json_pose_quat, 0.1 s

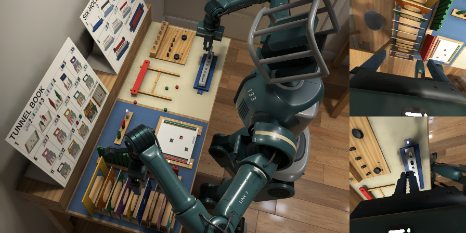R 322 -345 920, 1 1 -100, -100 1 -1, 9. L 384 372 1084, -1 0 -100, 0 -100 0, 110. Base. Camera 223 770 2067, 11 -53 -84, -97 -26 4
{"right": {"position": [0.322, -0.345, 0.920], "rotation": [0.005, -0.703, 0.711, 0.000], "gripper": 0.009}, "left": {"position": [0.384, 0.372, 1.084], "rotation": [0.000, 1.000, 0.000, -0.007], "gripper": 0.110}, "base": [0.000, 0.000, 0.000]}

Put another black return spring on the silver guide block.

{"right": {"position": [0.305, -0.333, 0.892], "rotation": [0.004, -0.703, 0.711, 0.005], "gripper": 0.000}, "left": {"position": [0.385, 0.372, 1.083]}}
